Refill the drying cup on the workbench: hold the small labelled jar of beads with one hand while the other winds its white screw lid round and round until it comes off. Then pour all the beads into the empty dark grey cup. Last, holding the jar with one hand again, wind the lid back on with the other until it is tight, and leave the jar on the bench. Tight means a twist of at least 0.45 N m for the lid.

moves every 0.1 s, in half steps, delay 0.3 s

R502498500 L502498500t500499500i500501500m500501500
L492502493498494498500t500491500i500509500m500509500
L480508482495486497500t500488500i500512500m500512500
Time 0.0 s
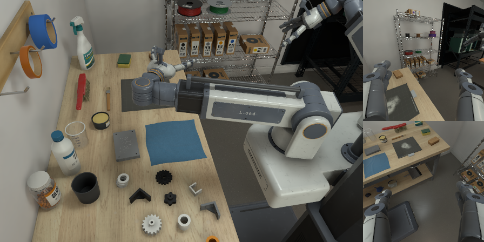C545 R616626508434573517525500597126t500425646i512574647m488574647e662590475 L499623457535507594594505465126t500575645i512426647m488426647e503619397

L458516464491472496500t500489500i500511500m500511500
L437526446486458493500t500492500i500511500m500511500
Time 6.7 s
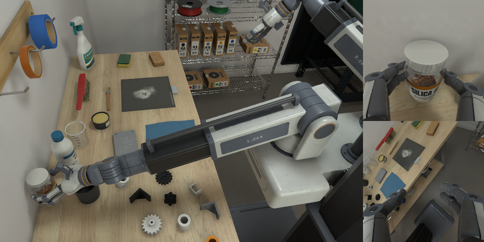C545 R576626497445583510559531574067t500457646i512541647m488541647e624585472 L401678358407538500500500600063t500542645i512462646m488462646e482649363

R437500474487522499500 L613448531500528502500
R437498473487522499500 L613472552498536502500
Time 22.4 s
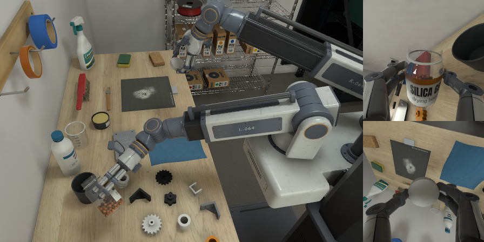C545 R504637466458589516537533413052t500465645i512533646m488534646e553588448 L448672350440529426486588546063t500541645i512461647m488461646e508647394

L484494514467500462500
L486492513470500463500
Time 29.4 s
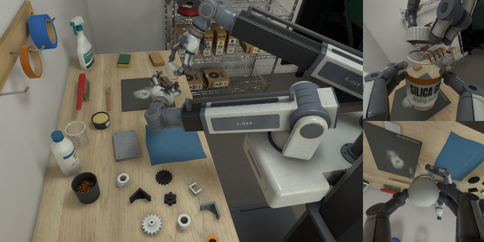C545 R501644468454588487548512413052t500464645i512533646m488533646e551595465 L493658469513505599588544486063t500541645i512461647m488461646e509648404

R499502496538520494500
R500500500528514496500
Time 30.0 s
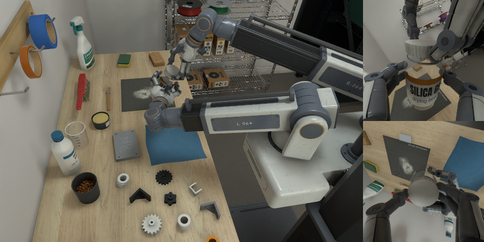C545 R500646467457589514538532413052t500464645i512533646m488533646e549595450 L493658469513504599588545486063t500541645i512460647m488460647e509648404

R500500500
R498504502498504502500
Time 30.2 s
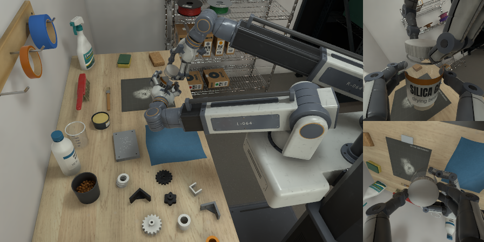C545 R500646467458589516537533413052t500464645i512533646m488533646e549595449 L493658469513504599588544486063t500541645i512460647m488460647e509648404

R498504502489524504500
R500502502475550509500
R500502500462578514500
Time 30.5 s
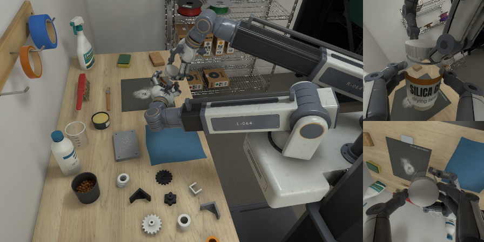C545 R500647467458589516537533413052t500464645i512533646m488533646e549595449 L493658469513504599588544486063t500540645i512460647m488460647e509648404

R500500500455596518500
R500500500449606519500
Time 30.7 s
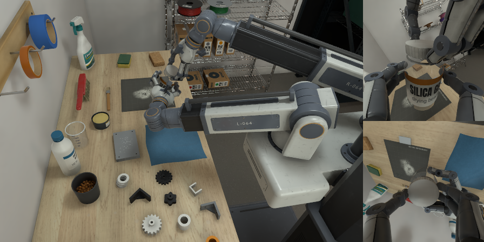C545 R500647467458589516528529409052t500464645i512533646m488533646e549596449 L493658469513505599589544486063t500540645i512460647m488460647e509648404

R500500502447608519500
R500498502447608519500
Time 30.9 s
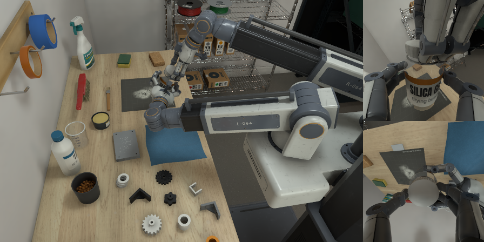C545 R500647467457589516499517401052t500464645i512533646m488533646e549596449 L493658469513505599588544486063t500540645i512460647m488460647e509648404

R500498502447608519500
R500498500447610519500
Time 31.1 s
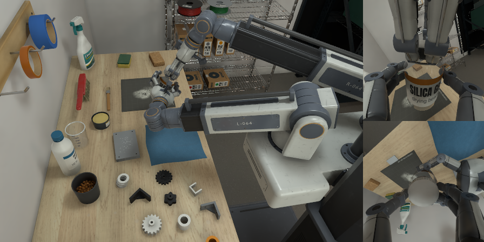C545 R500647467458589516462499407052t500464645i512533646m488533646e549596449 L493658469513505599589544486063t500540645i512460647m488460647e509648404

R502498500447610519500
R502498500449608519500
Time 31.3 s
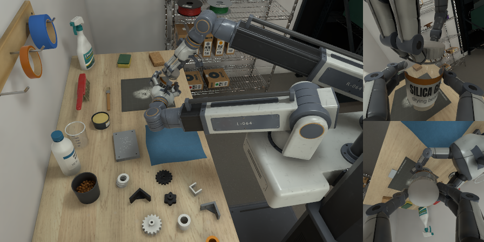C545 R500647467458589516432480429052t500464645i512533646m488533646e549596450 L493658469513505599589544486063t500540645i512460647m488460647e509648404

R502498502449608521500
R502498502449608521500
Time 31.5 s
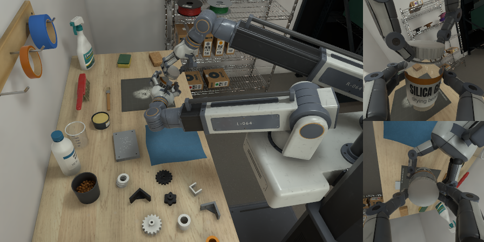C545 R500647467458589515411463474052t500464645i512533646m488533646e549596450 L493658469513505599588544486063t500540645i512460647m488460647e509648404

R502498502447608521500
R502498502447608521500
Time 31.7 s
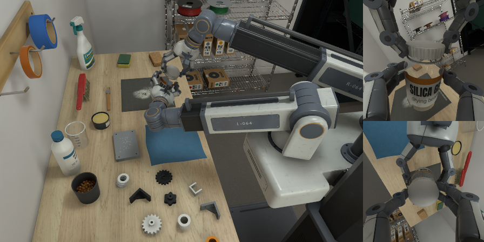C545 R500647468458589516412456515052t500464645i512533646m488533646e549596449 L493658469513505599588545486063t500540645i512460647m488460647e509648404

R502498502449608521500
R502498502449608519500
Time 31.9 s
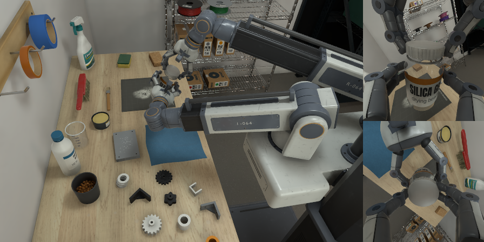C545 R500647468458589516422455544052t500464645i512533646m488533646e549596449 L493658469513505599588545486063t500540645i512460647m488460647e509648404

R502498500449608519500
R502498502449608521500
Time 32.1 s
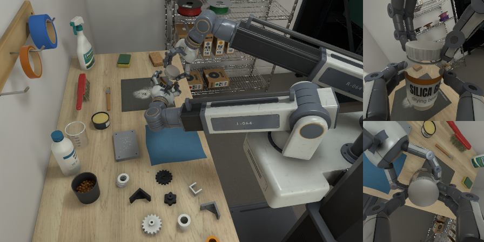C545 R500647468458589516456465583052t500464645i512533646m488533646e549596450 L493658469513505599588545486063t500540645i512460647m488460647e509648404

R502500500449606521500
R502500500453600518500
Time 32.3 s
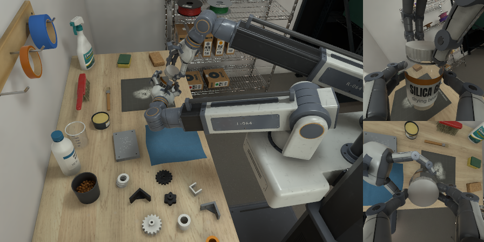C545 R500647468458589515483476595052t500464645i512533646m488533646e549596450 L493658469513505599588545486063t500540645i512460647m488460647e509648404

R502498500458588515500
R502498500468568513500
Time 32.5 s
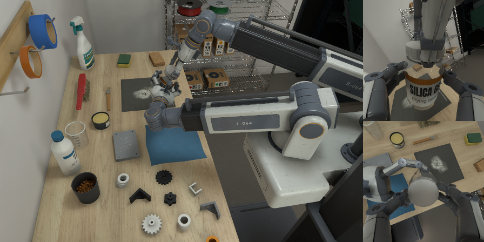C545 R500647468457589516521493598052t500464645i512533646m488533646e549596450 L493658469514505599588545486063t500540645i512460647m488460647e509648404

R502498500475552509500
R502498500479544508500
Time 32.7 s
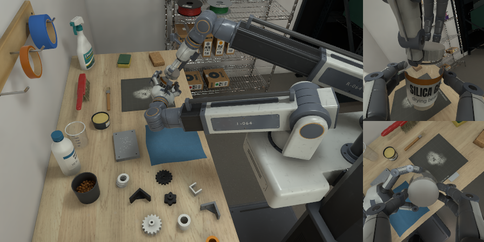C545 R500647468458589516552510585052t500464645i512533646m488533646e549596450 L493658469513505599588545486063t500540645i512460647m488460647e509648404

R502498500481540506500
R502498500485530505500 Li500525495m500525495
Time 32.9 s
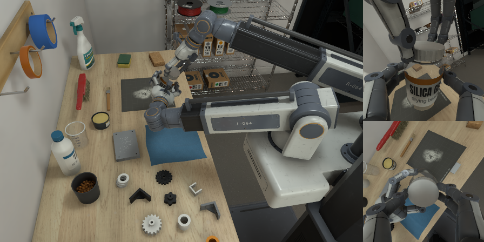C545 R500647468457589516571522567052t500464645i512533646m488533646e549596450 L494658469514505599588545485063t500540645i512460647m488460647e509648404

R502498500500498500500 L502498500500500500500
hold
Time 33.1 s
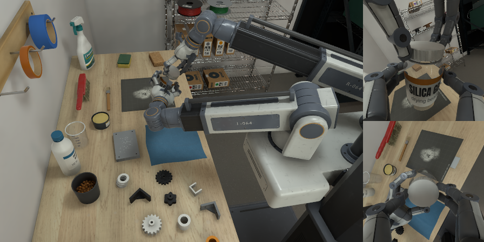C545 R500647468457589516577527558052t500464645i512533646m488533646e549596450 L494658469514505599588545485063t500540645i512460647m488460647e509648404

hold
L504496499
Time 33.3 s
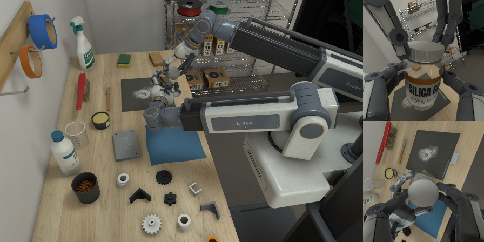C545 R500647468457589515579529553052t500464645i512533646m488533646e549596450 L494658469515505599588545484063t500540645i512460647m488460647e508648404

R504496499500502500500
Rt500526494i500480495m500480495
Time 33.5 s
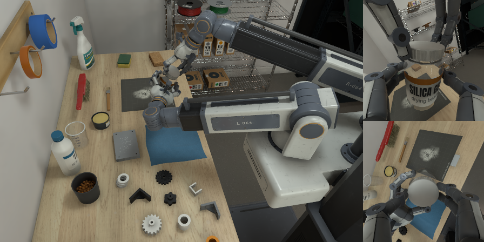C545 R500647468457589515578528556052t500464645i512533646m488533646e549596450 L493658469515505599588545484063t500540645i512460647m488460647e508648404

Rt500512498i500491498m500491498
R502496500t500499500i500501500m500501500
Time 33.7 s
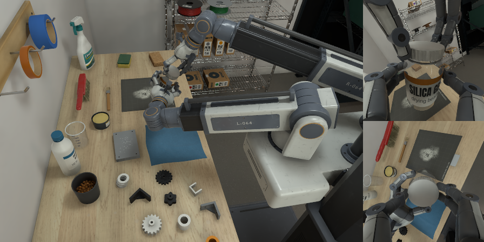C545 R500647468457589515578528556052t500464645i512533646m488533646e549596450 L494658469515505599588545484063t500540645i512460647m488460647e509648404

R504494499t500498500i500502500m500502500
Rt500497500i500503500m500503500
R504494499t500497500i500504500m500503500
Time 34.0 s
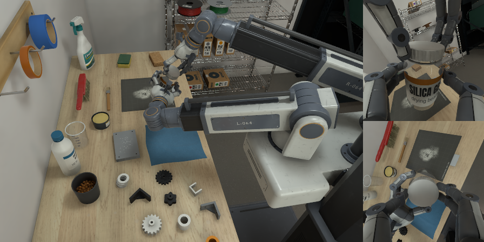C545 R500647468458589515578528556054t500463646i512534646m488534646e549596450 L494658469515505599588545484063t500540645i512460647m488460647e509648404

R504494499t500491500i500511500m500510500
R505490497t500487500i500515500m500515500
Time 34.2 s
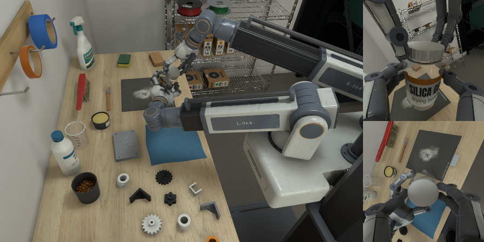C545 R500647468458589515578528556056t500461646i512535646m488535646e549596450 L494658469515505599588545485063t500540645i512460647m488460647e509648404

R509482496
R519464492t500494500 L491502496499496496500
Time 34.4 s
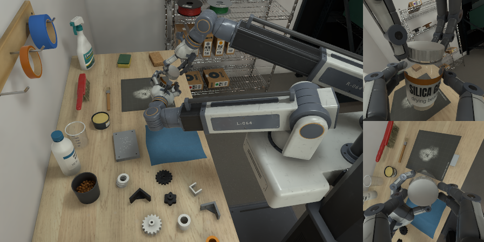C545 R500647468458589516578528556063t500458646i512539646m488538646e549596450 L494658469515505599588545485063t500540645i512460647m488460647e509648404

R529444490 L475506489498490490500
R534430487 L450514478498478482500
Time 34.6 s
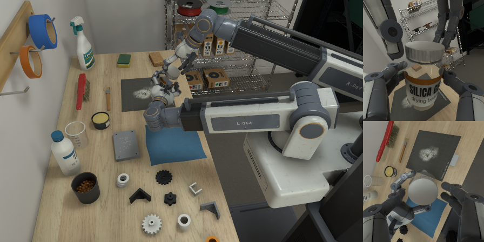C545 R500646467457589516578528556078t500451646i512546647m488546647e550595449 L494658469515505599588545485063t500540645i512460647m488460647e509648404

R536426486 L425522467497468474500
R530438489 L408530460495462466500
